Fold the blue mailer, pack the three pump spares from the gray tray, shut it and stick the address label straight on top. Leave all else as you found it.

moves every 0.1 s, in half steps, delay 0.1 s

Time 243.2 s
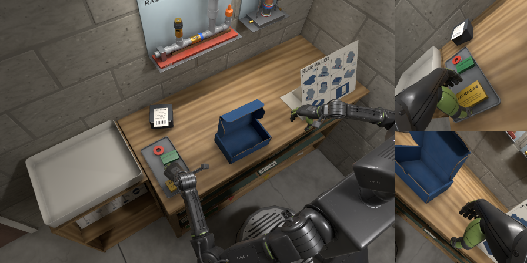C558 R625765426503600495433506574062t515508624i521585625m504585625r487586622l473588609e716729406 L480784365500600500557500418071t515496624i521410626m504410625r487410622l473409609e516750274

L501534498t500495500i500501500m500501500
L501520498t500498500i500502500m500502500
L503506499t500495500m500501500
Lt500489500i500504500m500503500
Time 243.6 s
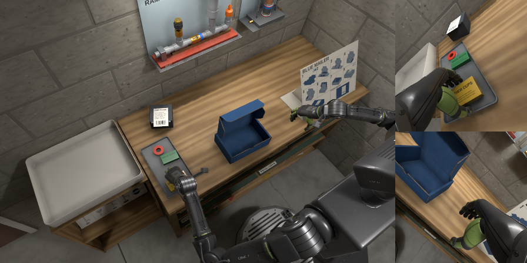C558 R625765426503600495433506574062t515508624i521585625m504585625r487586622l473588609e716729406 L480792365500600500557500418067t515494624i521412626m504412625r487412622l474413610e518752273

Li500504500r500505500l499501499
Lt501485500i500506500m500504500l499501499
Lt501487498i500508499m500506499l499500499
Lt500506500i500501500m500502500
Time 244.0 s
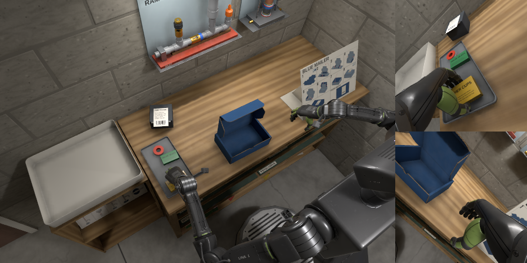C558 R625765426503600495433506574062t515508624i521585625m504585625r487586622l473588609e716729406 L480793365500600500557500418053t515484624i521416626m504415626r487416622l474417611e518753273

Lt500501500l499497498
Lt500494500i500502500m500501500l499501498
Lt501486499i500506500m500503500r500502500l499500498
Lt501485498i500507499m500504499l499501498
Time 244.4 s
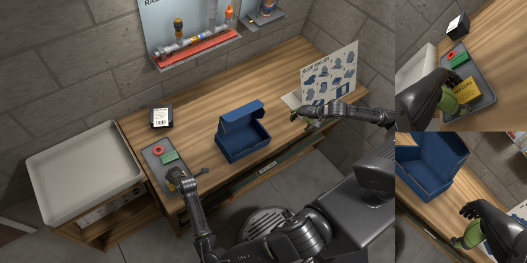C558 R625765426503600495433506574062t515508624i521585625m504585625r487586622l473588609e716729406 L480793365500600500557500418054t515486624i521417626m504416625r487416622l474418611e518753273

Li500508499m500505499l499501499
Lt500486498i500509499m500506499r500502499
hold
Lr500502500
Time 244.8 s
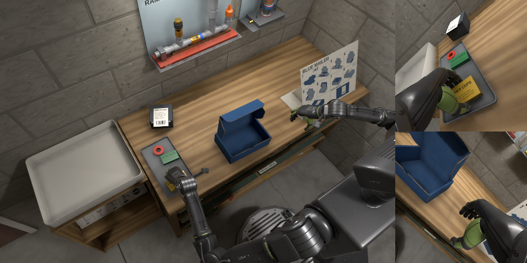C558 R625765426503600495433506574062t515508624i521585625m504585625r487586622l473588609e716729406 L480793365500600500557500418051t516483624i521417625m504417625r487417622l473420609e518753273

hold
hold
L501490498
L501480498
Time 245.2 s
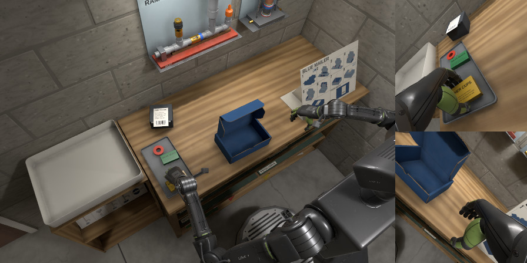C558 R625765426503600495433506574062t515508624i521585625m504585625r487586622l473588609e716729406 L480793365500600500557500418051t516483625i521418625m504417625r487417622l473420609e518753273

L500462500
L502446501
L504430498
L513422499500502500500
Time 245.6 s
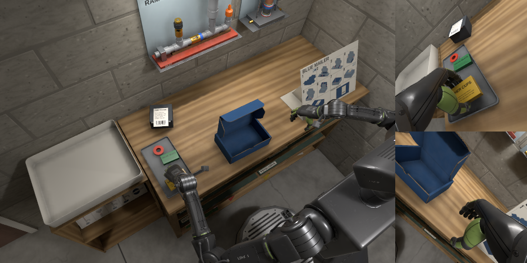C558 R625765426503600495433506574062t515508624i521585625m504585625r487586622l473588609e716729406 L480786365500600500557500418051t516483625i521418625m504417625r487417622l473420609e517751273

L532430501500504500500
L554446504500506500500
L578466504498508499500
L592480504498512499500
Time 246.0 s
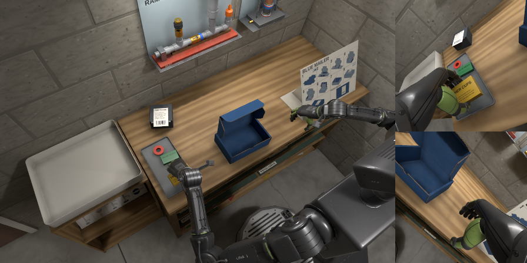C558 R625765426503600495433506574062t515508624i521585625m504585625r487586622l473588609e716729406 L487772366500600500555501416051t516483625i521418625m504417625r487417622l473420609e514747274

L601486505500512500500
L601488505500512500500
L598488505500512500500
R501498498 L598486505501512498500
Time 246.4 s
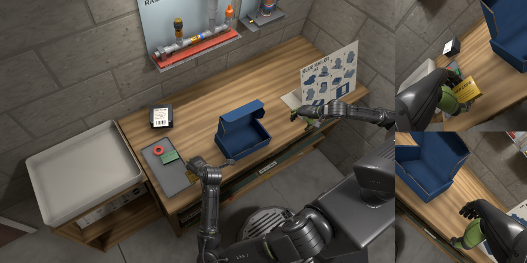C558 R625765426503600495433506574062t515508624i521585625m504585625r487586622l473588609e716729406 L507768367499600500548500412051t516483625i521418625m504417625r487417622l473420609e515749275

L594486505499510497500t499486498r501503500
L585488504498510499500
L562490503500508500500
L538494500500506500500
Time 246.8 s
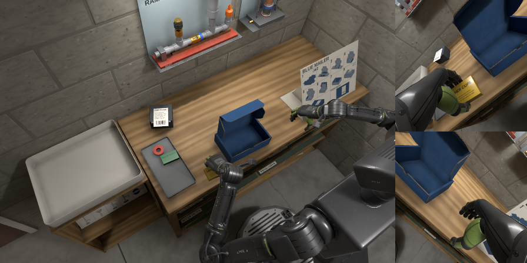C558 R625765426503600495433506574062t515508624i521585625m504585625r487586622l473588609e716729406 L528766368500600500540500408051t515483625i521418625m504418625r488418622l473420609e517753281

L517496499
hold
L501498498
hold
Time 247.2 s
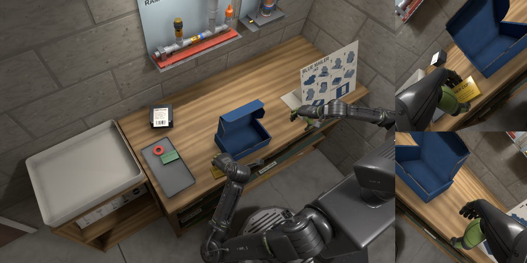C558 R625765426503600495433506574062t515508624i521585625m504585625r487586622l473588609e716729406 L533765369500600500538500407051t515483625i521418625m504418625r488418622l473420609e518754283

B500499500
B500493500
B499480500
B498466501
B498455501
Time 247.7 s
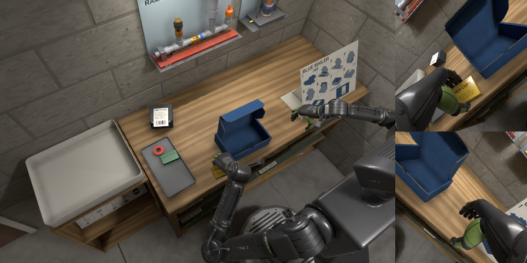C558 R627764427504600496433506574062t515508624i521585625m504585625r487586622l473588609e719729408 L535766370501600500538500407051t515483625i521418625m504418625r488418622l473420609e521754285

B498448501
B498446501
B498447502
B498452502
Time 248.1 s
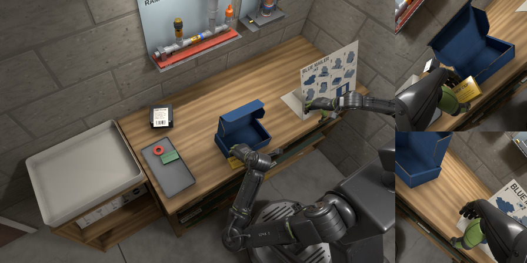C558 R647765439503600495433506574062t515508624i521585625m504585625r487586622l473588609e738729419 L555765381500600500538500408051t515483625i521418625m504418625r488418622l473420609e540754296

B499461501
L496498495 B499473500
R494496494501500498500 B500487500
hold
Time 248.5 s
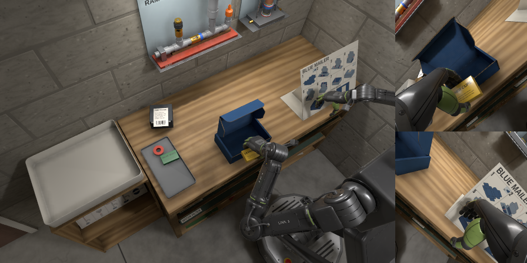C558 R662765448503600495432505573062t515508624i521585625m504585625r487586622l473588609e752729428 L570765390500600500538500408051t515483625i521418625m504418625r488418622l473420609e555754304

hold
hold
hold
hold
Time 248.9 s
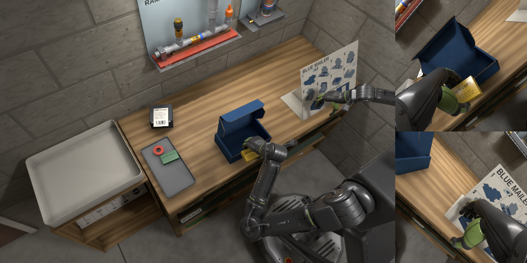C558 R661764447504600496432506573062t515508624i521585625m504585625r487586622l473588609e752730429 L569766389500600500539500408051t515483625i521418625m504418625r488418622l473420609e555754304

hold
hold
hold
L501500513500498500500
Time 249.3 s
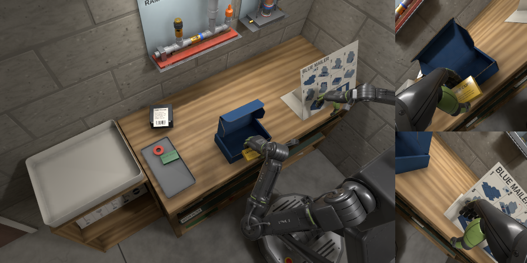C558 R662765448503600495432506574062t515508624i521585625m504585625r487586622l473588609e753729429 L570765390500600500538500408051t515483625i521418625m504418625r488418622l473420609e556754305

L506502532500496500500
L512504562500494500500
L513506587500490500500
L513512601502488501500
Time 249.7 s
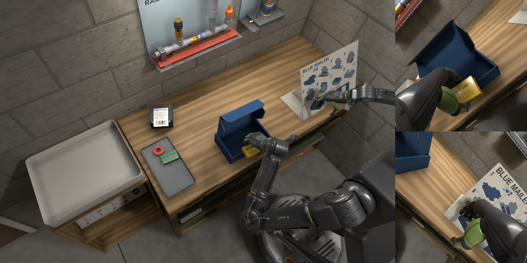C558 R662764448503600495432506573062t515508624i521585625m504585625r487586622l473588609e752729429 L571766397500600500541500409051t515483625i521418625m504418625r488418622l473420609e557756313

L510520599502490501500
L500538581502494501500
L492558561503496499500
L489574536
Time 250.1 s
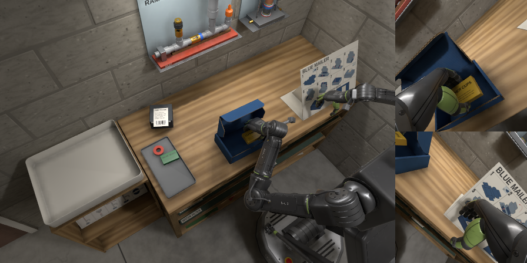C558 R662765448503600495432506573062t515508624i521585625m504585625r487586622l473588609e753729429 L573771418500600499547500412051t515483625i521418625m504418625r488418622l473420609e563758332

L490578515
L493568503
L498554499t500489498i500506500m500503500r499502500
L499534497500500500500t500496500i500502500m500501500r500501500
